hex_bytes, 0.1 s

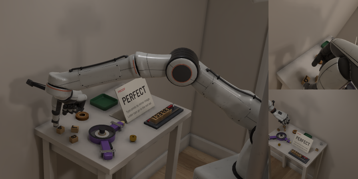R -233 920 1505, -18 97 16, 30 -10 95, 35, tips 22 27 176, 22 106 178, 9 62 105, -14 58 94, -30 56 84. Camera 993, 3 46 89, 100 -6 0

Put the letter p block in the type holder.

7F880282683A7C78A7BDB800800800800800800800800800800800800800800800
